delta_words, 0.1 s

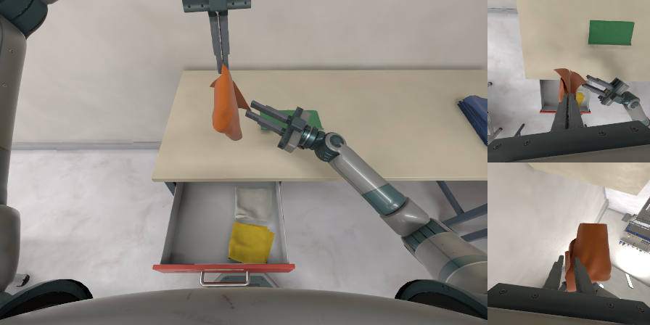R 26 414 484, -89 -21 40, -45 23 -86, 25. L -51 272 474, 2 100 -9, 98 0 17, 3. Base. Head 0 55. Camera 1509, 0 82 57, 100 0 0

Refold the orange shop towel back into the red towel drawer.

R left 14 up 4 away 6 tipaway 0 L right 0 open 3 B500500500
